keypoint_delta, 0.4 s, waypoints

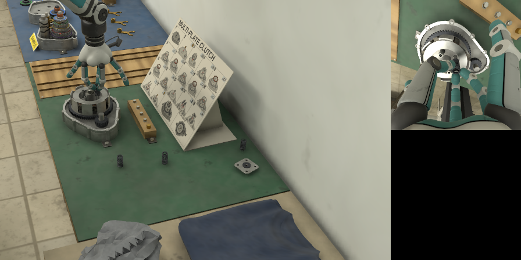R -267 915 1514, 0 100 0, -8 0 -100, 15, tips 0 -15 146, 90 -29 145, 9 12 147, -9 12 146, -100 -33 140. Base. Camera 1859, 3 58 81, 100 -6 0

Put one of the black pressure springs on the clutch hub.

R500524500499500486502500515t500507496i500500500m497493496r503496497l500500500
